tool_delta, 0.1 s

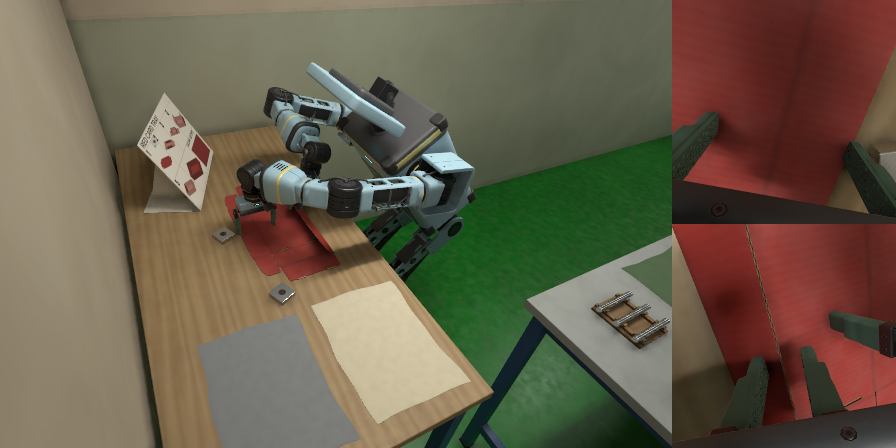R -90 833 1112, -33 93 -17, -82 -37 -45, 30. L -215 873 1039, 0 100 0, -88 0 -48, 110. Base. Camera 1688, 4 63 77, 100 -6 0

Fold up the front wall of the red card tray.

R500502511500500500500 L500497513501501501500 B500500500
